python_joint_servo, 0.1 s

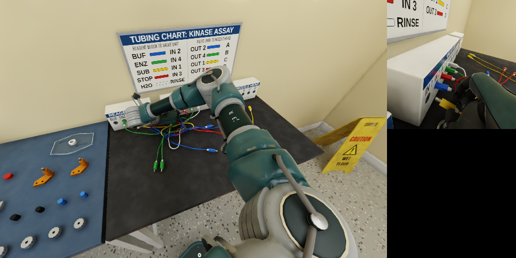R joints 93 35 -119 83 -124 106 -11, 605 -327 34, 34 -39 -86, -37 -89 26, 1, tips 18 36 105, 18 58 107, 6 45 62, -10 43 55, -22 42 50. Torso joints 656. Base. Head -41 46. Camera 115 -56 528, 53 -45 -72, -65 -76 0
arm.servo_j([1.624, 0.610, -2.078, 1.454, -2.170, 1.854, -0.194])
arm.gripper.move(0.001)
arm.move_thumb(0.018, 0.036, 0.105)
arm.move_index(0.018, 0.058, 0.107)
arm.move_middle(0.006, 0.045, 0.062)
arm.move_ring(-0.010, 0.043, 0.055)
arm.move_little(-0.022, 0.042, 0.050)
torso.move(0.656)
base.move(0.000, 0.000, 0.000)
head.move(-0.707, 0.804)

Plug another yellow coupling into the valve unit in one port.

arm.servo_j([1.624, 0.610, -2.078, 1.456, -2.172, 1.853, -0.193])
arm.gripper.move(0.000)
arm.move_thumb(0.018, 0.042, 0.102)
arm.move_index(0.020, 0.049, 0.101)
arm.move_middle(0.006, 0.044, 0.062)
arm.move_ring(-0.011, 0.044, 0.054)
arm.move_little(-0.021, 0.042, 0.051)
